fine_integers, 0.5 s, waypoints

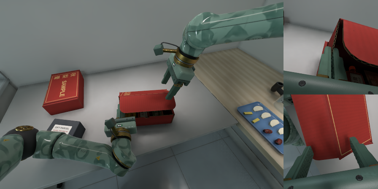R 473 -95 219, 0 26 -96, 100 8 2, 71. L 458 89 121, 99 13 -9, 13 -99 3, 2. Base. Head 0 48. Camera 147 0 547, 67 0 -74, 0 -100 0
47344,-9479,21861,-20008,-21633,-2900,7075,45776,8869,12055,-22635,-1808,-20795,196,0,0,0,-6,8368

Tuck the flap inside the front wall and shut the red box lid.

45969,-985,19800,-19802,-21208,-2163,7076,45808,8894,12048,-22586,-1862,-20803,17,-2,4,-3,-2,8367
